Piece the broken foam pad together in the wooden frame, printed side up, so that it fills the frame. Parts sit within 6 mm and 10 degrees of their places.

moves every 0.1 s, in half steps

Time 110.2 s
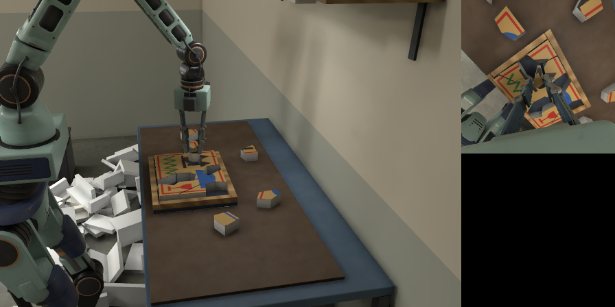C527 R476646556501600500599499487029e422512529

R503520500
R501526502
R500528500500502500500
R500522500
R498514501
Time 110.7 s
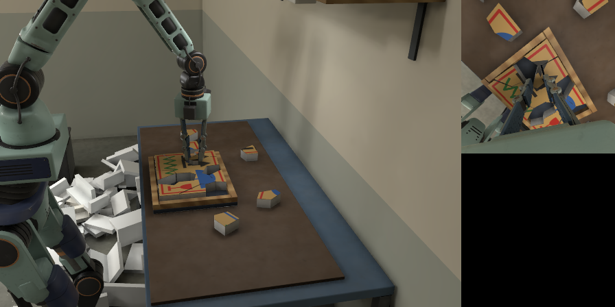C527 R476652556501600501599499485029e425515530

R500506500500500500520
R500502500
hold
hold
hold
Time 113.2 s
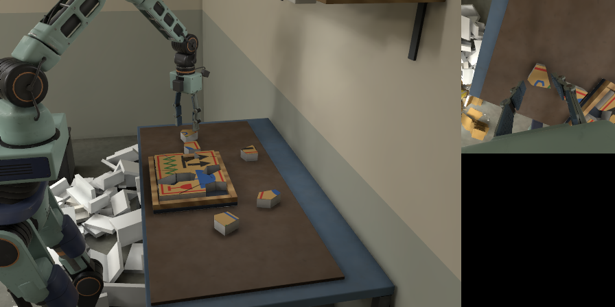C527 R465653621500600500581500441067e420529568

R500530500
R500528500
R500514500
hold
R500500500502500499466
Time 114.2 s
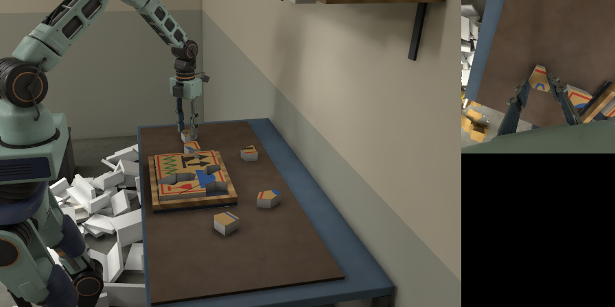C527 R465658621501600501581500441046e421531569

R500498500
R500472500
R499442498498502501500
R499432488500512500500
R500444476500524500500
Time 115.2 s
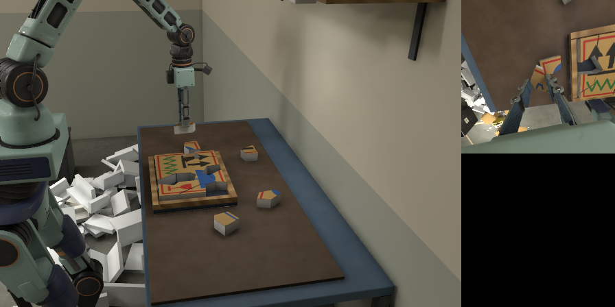C527 R464642600501600501520501402036e411516558

R497500415498586501500
R497500415498584501500
R498500416498586501500
R498500416498586501500
R498500416498586501500
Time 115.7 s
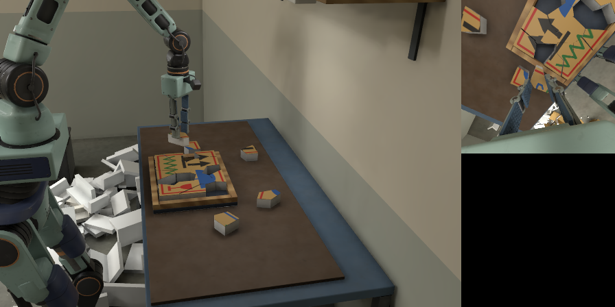C527 R463642577500600501443501418036e406511552

R497498415498586501500
R497498415497586500500
R498500416497586500500
R498500416500586500500
R497500415500586500500
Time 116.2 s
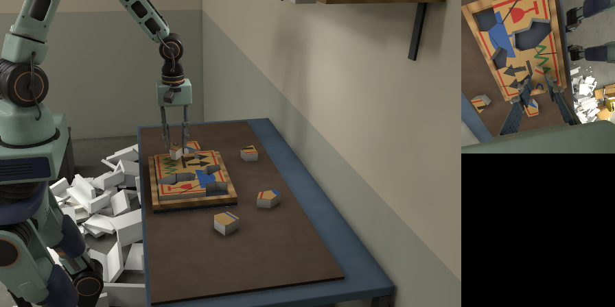C527 R462642553501600501401501486036e404507547

R497502415497586500500
R498504416497586500500e500500500
R498506416498586501500e506504501
R498510421500580500500e513506501
R498514431499570498500
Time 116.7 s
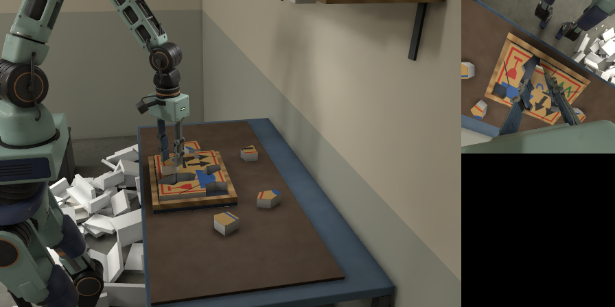C527 R462643533501600501417500555036e405507545

R498514448497552500500
R500510468497532500500
R500504486498514501500
R499502496500504500500
R500500500
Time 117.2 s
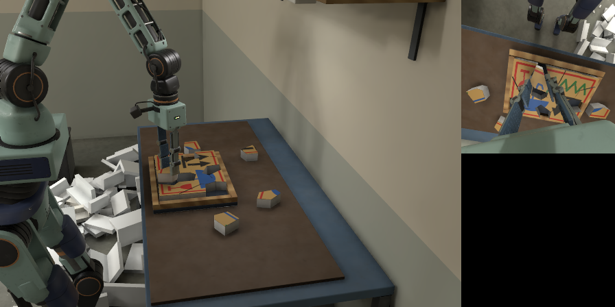C527 R461646525501600500435501576036e408509546

hold
hold
hold
R501506504500498500500
R500512507499496498500
R499520506499496498500
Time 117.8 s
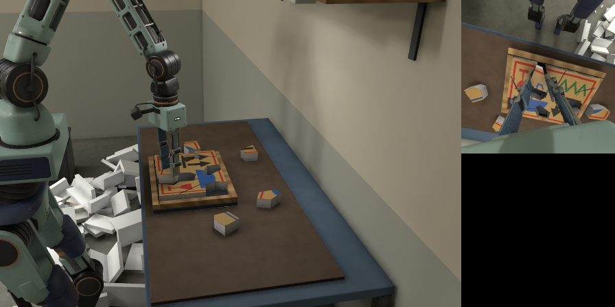C527 R461647526502600499434502575036e408509546

R500526503
R500526500
R500522500
R499514498
R500508500500500500524
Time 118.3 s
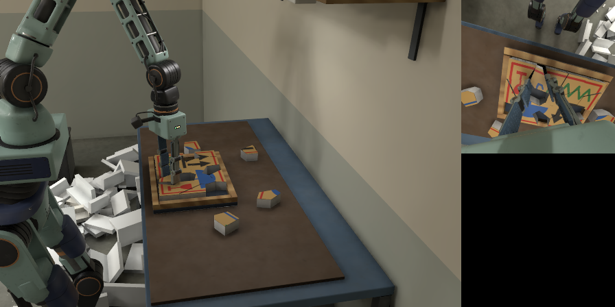C527 R461653526502600499434502575036e413512547

hold
R500500500
hold
hold
hold
R503482505500498500500
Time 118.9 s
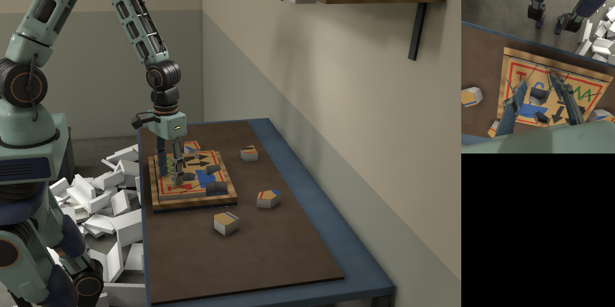C527 R461653526502600499433502575060e413512547

R511466512500492500500
R529468531500480500500
R550478551500466500505
R571490570501452502500
R584498585501444502500
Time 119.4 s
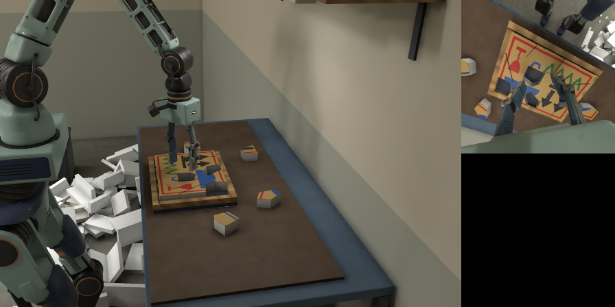C527 R472646537502600500417501556065e412512550

R591502592500440500500
R591502595500438500500
R590500594502438499500
R590502591502438499500
R591508592502438499500
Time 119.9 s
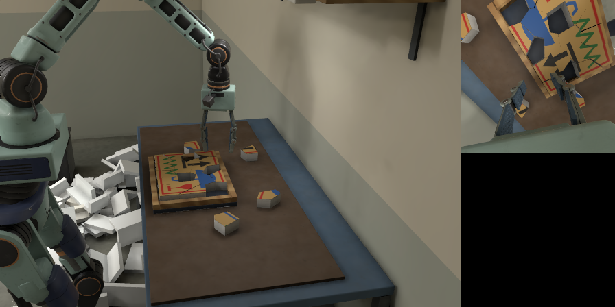C527 R497646562500600500400500500065e425526558

R590516591502440499500
R585522587503444498500
R575528577503450498500
R556526556503462498500
R536520534502476496500
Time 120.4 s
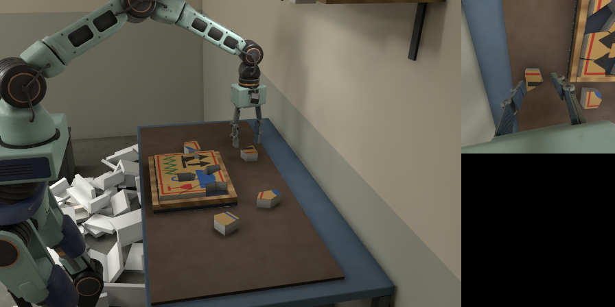C527 R517652583500600500412500453065e440547562

R516508516
R505502504502498499500
hold
hold
R502514499
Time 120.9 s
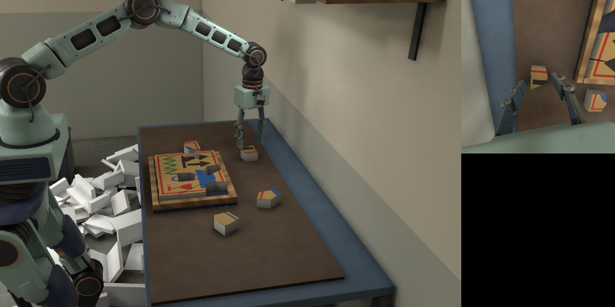C527 R519653585501600501414501449065e441550562

R502530499
R500528500
R500514500
R500504500
R500502500502500499467
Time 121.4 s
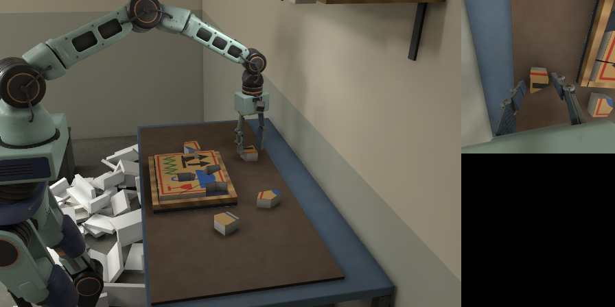C527 R519658585501600501414501449065e442552563

hold
R499500498500500500500
R500500500
hold
hold
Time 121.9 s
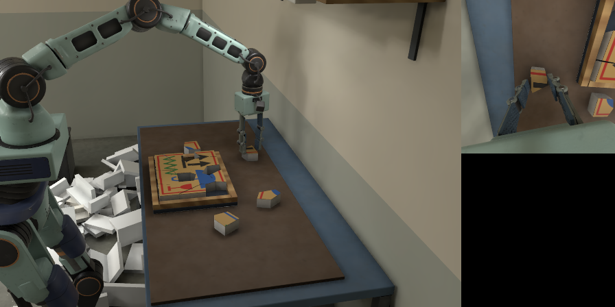C527 R520658585501600501414502449043e442552563

R500498500
R500474500
R499444498500498500500
R493432497500488500500
R487442495500474500496
